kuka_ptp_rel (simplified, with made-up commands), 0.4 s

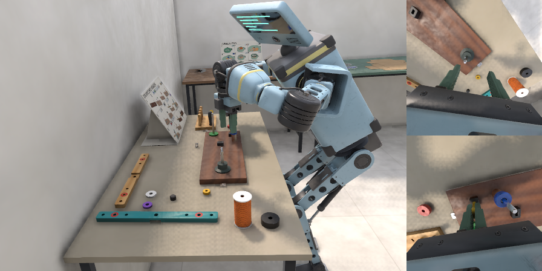R joints 116 19 -90 114 -93 91 -85, 396 -24 74, -3 0 -100, 0 100 0, 6. L joints 130 70 -79 122 103 -105 84, 414 333 212, 0 1 -100, -51 86 0, 62. Torso joints 341. Base. Camera 420 1377 617, 8 -92 -38, -100 -5 -7

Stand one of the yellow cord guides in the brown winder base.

R: PTP_REL {A1 -0.77, A2 -0.07, A3 -0.72, A4 -0.17, A5 -1.07, A6 -0.59, A7 -0.06}
R: GRIP(0.0)
